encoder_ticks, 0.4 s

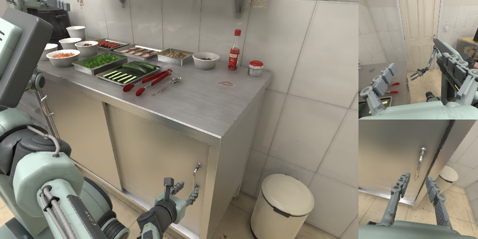R joints 58 108 -116 138 -60 -36 -51, 397 -370 659, 90 10 -43, 11 -99 0, 45. L joints 71 37 -2 111 -48 80 5, 351 112 1209, -13 -99 -7, -98 12 17, 116. Torso joints 206. Camera -22 -610 1273, 70 46 -55, 55 -83 1
2708,3274,723,3614,1369,1636,1464,45,2861,2470,2022,3307,1506,2962,2106,116,206

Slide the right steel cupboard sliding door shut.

2688,3363,705,3652,1261,1661,1531,94,2861,2470,2022,3308,1505,2962,2106,116,206
